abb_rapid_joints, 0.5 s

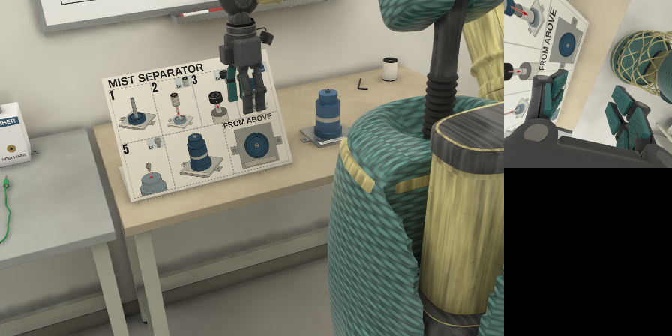R joints 134 15 77 108 131 79 -11, 521 150 223, 0 1 -100, -100 -8 0, 72. Torso joints 421. Base. Camera -585 515 700, 83 -27 -49, -35 -94 -6
MoveAbsJ [134.2,15.0,77.4,107.7,131.3,79.0,-11.0], vmax, fine, tool0;
g_MoveTo 71.9;
Set_torso [421.3];
Set_base [0.0,0.0,0.0];

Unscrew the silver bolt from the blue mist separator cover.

MoveAbsJ [143.4,19.7,63.0,109.2,136.9,73.8,32.2], vmax, fine, tool0;
Set_base [0.1,0.0,0.0];
